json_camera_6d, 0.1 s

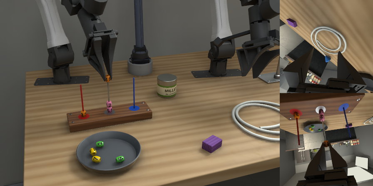R -91 -46 855, 38 84 -38, 89 -21 41, 15. L 331 -59 937, 5 99 -10, 68 4 73, 75. Camera 1277, -1 -89 -45
{"right": {"position": [-0.091, -0.046, 0.855], "rotation": [-0.269, 0.492, 0.828, 0.885, -0.212, 0.414], "gripper": 0.015}, "left": {"position": [0.331, -0.059, 0.937], "rotation": [-0.727, 0.106, 0.678, 0.685, 0.041, 0.727], "gripper": 0.075}}

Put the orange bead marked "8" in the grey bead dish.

{"right": {"position": [-0.093, -0.060, 0.837], "rotation": [-0.288, 0.491, 0.822, 0.870, -0.225, 0.439], "gripper": 0.011}, "left": {"position": [0.331, -0.059, 0.937], "rotation": [-0.727, 0.106, 0.679, 0.685, 0.041, 0.727], "gripper": 0.075}}
